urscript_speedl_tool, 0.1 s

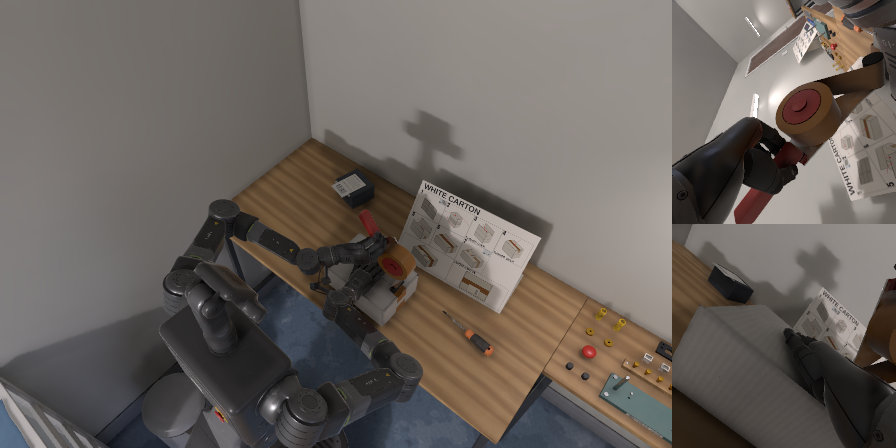R 45 1423 866, 25 90 35, 52 -43 74, 29, tips 55 104 74, 27 143 98, 4 153 102, -18 144 99, -40 123 85. L 89 1182 875, 68 1 73, -71 23 66, 16, tips 19 -32 124, 20 -65 126, 4 -61 123, -12 -55 119, -28 -60 109. Base. Camera 2273, -3 78 62, 100 3 0

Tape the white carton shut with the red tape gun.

speedl(in_tool([0.006, -0.002, -0.003, 0.00, 0.00, 0.00]), a=5) # right
rq_move(218) # right
set_thumb([0.000, 0.000, 0.000]) # right
set_index([0.000, 0.000, 0.000]) # right
set_middle([0.000, 0.000, 0.000]) # right
set_ring([0.001, 0.010, -0.010]) # right
set_little([0.000, 0.000, 0.000]) # right
speedl(in_tool([-0.002, 0.005, -0.001, 0.00, 0.00, 0.00]), a=5) # left
rq_move(251) # left
set_thumb([-0.014, -0.001, 0.010]) # left
set_index([0.000, 0.023, -0.008]) # left
set_middle([0.000, 0.000, 0.000]) # left
set_ring([0.000, 0.000, 0.000]) # left
set_little([0.001, 0.012, -0.010]) # left
set_base([0.000, 0.000, 0.00])
